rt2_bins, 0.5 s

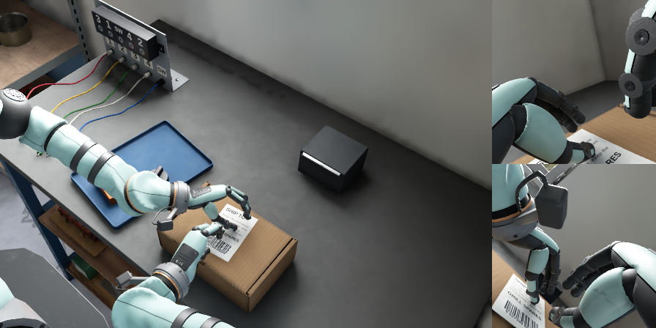R 393 -93 134, 68 7 -73, 72 7 69, 23, tips 13 19 104, 17 54 105, 4 55 105. L 482 -85 96, 20 -68 -70, -88 19 -43, 21, tips 10 -22 105, 18 -56 106, 4 -56 106. Base. Camera 63 -451 928, 49 41 -76, 65 -76 1

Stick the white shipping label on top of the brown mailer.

0 135 95 132 132 126 125 198 127 129 129 128 128 128 128 128 128 109 128 148 128 128 128 189 137 123 129 128 128 128 128 128 128 128 128 128
